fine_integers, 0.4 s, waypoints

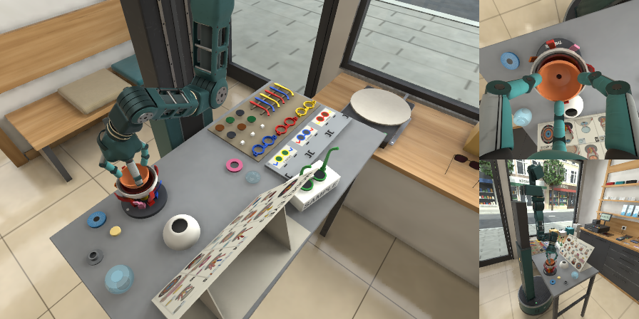R 50 -332 141, 0 1 -100, 74 68 0, 61, tips 0 -40 152, 37 21 152, -29 17 152. Base. Camera 579 -535 759, -40 52 -75, 78 62 1
4998,-33163,14117,-12621,-28732,-93,6100,0,-4011,15182,3659,2113,15214,-2947,1701,15221,0,0,0

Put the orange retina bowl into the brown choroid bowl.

5096,-33148,13294,-12572,-28733,20,4614,0,-3393,15031,2599,1493,14936,-1868,1113,14840,-2,0,1
